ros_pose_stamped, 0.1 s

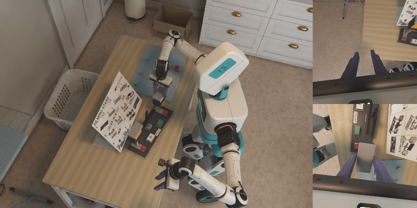R 348 -207 215, 1 0 -100, 82 -57 0, 55. L 429 428 380, 43 -8 -90, -20 -98 -1, 39. Base. Camera 507 923 1780, -7 -56 -83, -100 10 2
right_pose: {position: {x: 0.3483, y: -0.2069, z: 0.2151}, orientation: {x: 0.885, y: 0.466, z: 0.004, w: 0.001}}
right_gripper: {position: 0.0552}
left_pose: {position: {x: 0.4295, y: 0.4280, z: 0.3804}, orientation: {x: 0.970, y: -0.100, z: 0.222, w: 0.020}}
left_gripper: {position: 0.0385}
base: {forward: 0.0000, left: 0.0000, turn_left: 0.000}

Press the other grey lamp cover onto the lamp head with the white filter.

right_pose: {position: {x: 0.3482, y: -0.2069, z: 0.2151}, orientation: {x: 0.885, y: 0.466, z: 0.004, w: 0.001}}
right_gripper: {position: 0.0622}
left_pose: {position: {x: 0.4293, y: 0.4278, z: 0.3805}, orientation: {x: 0.970, y: -0.100, z: 0.222, w: 0.020}}
base: {forward: -0.0002, left: 0.0000, turn_left: 0.000}
